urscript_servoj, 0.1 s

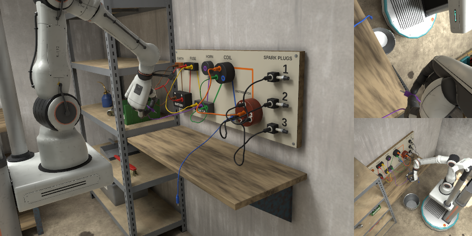R joints -14 1 126 19 61 130, 503 233 983, 54 60 -59, -72 -3 -69, 0, tips 25 51 155, 26 76 157, 9 64 88, -15 61 79, -31 59 72. Torso joints 513. Base. Camera -118 -1049 1315, 49 83 -26, 85 -52 -7
servoj([-0.2387, 0.0156, 2.1960, 0.3280, 1.0589, 2.2654])
rq_move(255)
set_thumb([0.025, 0.051, 0.155])
set_index([0.026, 0.076, 0.157])
set_middle([0.009, 0.064, 0.088])
set_ring([-0.015, 0.061, 0.079])
set_little([-0.031, 0.059, 0.072])
set_torso([0.513])
set_base([0.000, 0.000, 0.0000])

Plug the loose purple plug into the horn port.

servoj([-0.2729, 0.0134, 2.0686, 0.1206, 1.1744, 2.2873])
set_thumb([0.028, 0.076, 0.140])
set_index([0.032, 0.052, 0.141])
set_little([-0.030, 0.059, 0.072])
set_base([0.000, 0.000, -0.0001])
